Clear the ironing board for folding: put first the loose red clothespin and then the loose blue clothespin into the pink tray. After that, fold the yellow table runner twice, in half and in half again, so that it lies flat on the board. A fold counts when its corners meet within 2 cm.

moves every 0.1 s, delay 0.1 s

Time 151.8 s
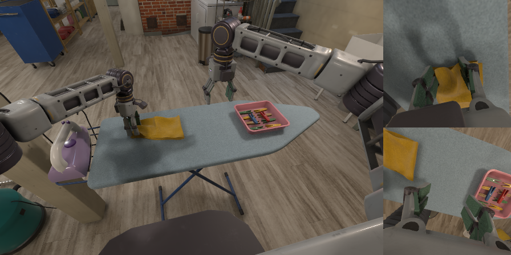C546 R524593388500600500598500522080e602548325 L432632384501599489486511598059e395560297

L500501497510500501500e486496492
L501500497509500500500
L500499498506500500500
L500500498503500500500
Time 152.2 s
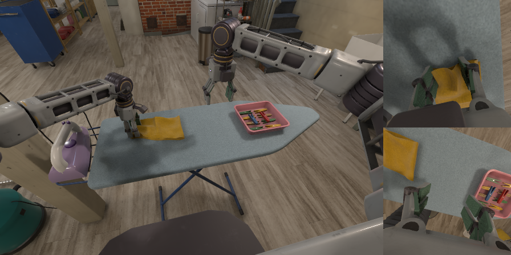C546 R524593388500600500598500522080e602548325 L432634384500600502486498599059e388559293

hold
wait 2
L499500499500500500503
L499500499500500500507
L499500500
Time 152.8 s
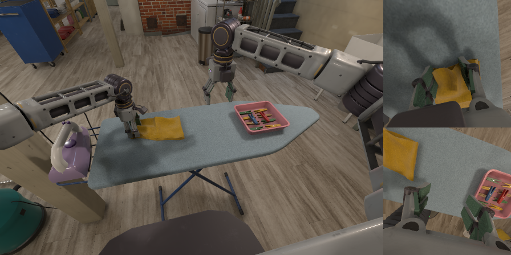C546 R524593388500600500598500522080e602548325 L432634384500600505486495599059e386559292

L499501500500500501511
L499501500
L499501500500500500515
L500501500
